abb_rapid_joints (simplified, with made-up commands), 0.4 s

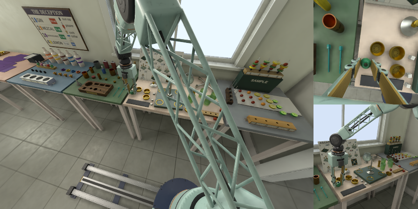R joints -43 49 82 0 49 43, 688 618 39, -1 0 -100, 0 -100 0, 42. Torso joints 32. Base. Camera 56 230 659, 64 16 -75, 25 -97 0
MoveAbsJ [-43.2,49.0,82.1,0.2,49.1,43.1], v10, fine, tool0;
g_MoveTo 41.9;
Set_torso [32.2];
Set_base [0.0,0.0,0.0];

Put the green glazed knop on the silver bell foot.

MoveAbsJ [-40.3,43.1,86.3,0.2,50.8,40.2], v300, fine, tool0;
g_MoveTo 32.3;
Set_base [0.1,-0.2,0.0];
